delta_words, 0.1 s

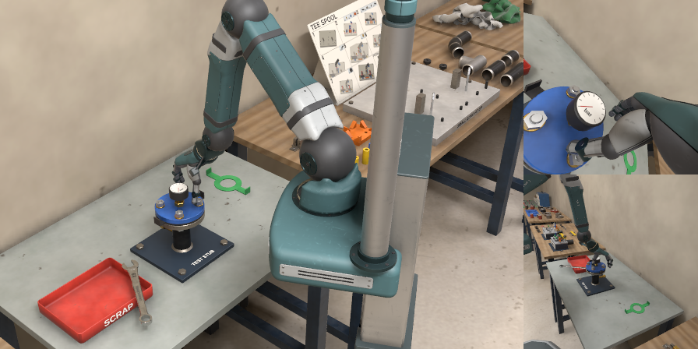R -182 1167 1703, 7 99 8, -74 0 67, 82, tips 52 -1 120, 21 95 126, 4 97 126. Base. Camera 1333, 0 55 83, 100 0 0

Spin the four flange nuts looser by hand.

R right 8 down 2 near 7 tipaway 1 ccw 1 tipright 1 open 7t455494503i500501500m500501500 B500500499
